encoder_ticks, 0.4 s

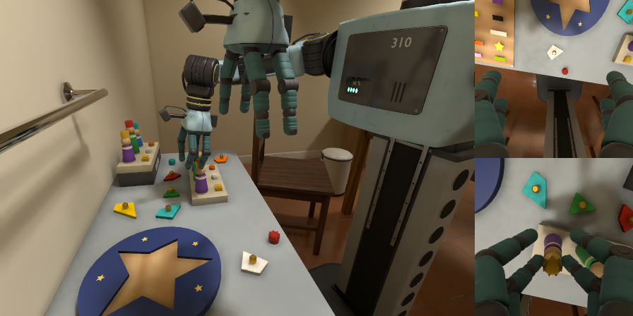R joints 70 57 -75 115 72 -87 141, 467 -210 121, 17 2 -98, 10 -99 0, 34, tips 19 -25 131, 19 25 131, -19 17 133, -19 -20 134. L joints 107 27 -86 98 -73 99 -17, 433 58 296, 0 0 -100, 0 -100 0, 112, tips 19 66 131, 19 -66 131, -19 -66 131, -19 66 131. Torso joints 622. Base. Camera 580 350 368, -37 -84 -39, -92 39 2
2844,2697,1199,3359,2863,1063,3647,34,19,-25,131,19,25,131,-19,17,133,-19,-20,134,3271,2356,1069,3160,1219,3180,1851,112,19,66,131,19,-66,131,-19,-66,131,-19,66,131,622,0,0,2048

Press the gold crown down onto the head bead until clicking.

2850,2697,1197,3360,2868,1061,3648,36,19,-27,131,19,27,131,-19,19,133,-19,-22,134,3271,2356,1069,3161,1219,3180,1851,112,19,66,131,19,-66,131,-19,-66,131,-19,66,131,622,0,0,2048
